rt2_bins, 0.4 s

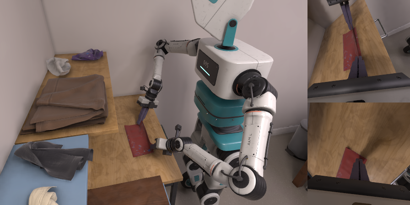R 422 -199 789, 40 17 -90, -83 -35 -44, 2. L 380 25 793, 37 -65 -67, -89 -4 -45, 2. Base. Camera 546 756 1575, -18 -81 -55, -98 20 3

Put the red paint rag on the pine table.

0 128 128 128 128 128 128 219 128 128 128 128 128 128 224 128 128 128
